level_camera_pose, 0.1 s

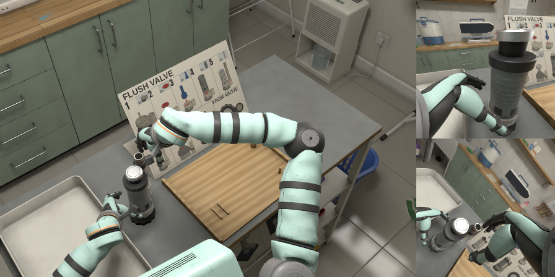R -144 861 703, 1 100 0, -67 0 75, 55, tips 13 6 105, 20 73 106, 6 74 106. L -222 1042 669, 48 73 49, 71 0 -71, 81, tips 13 11 103, 18 -89 104, 3 -90 105. Base. Camera 1129, 0 75 66, 100 0 0
R464715426501600500433500575055t500500500i500500500m500500500 L445760417548573549571500429081t500500500i500500500m500500500 B500500500

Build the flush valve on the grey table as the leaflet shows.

R476714428501600500433501575055m500499500 L441751413548573548571500429081
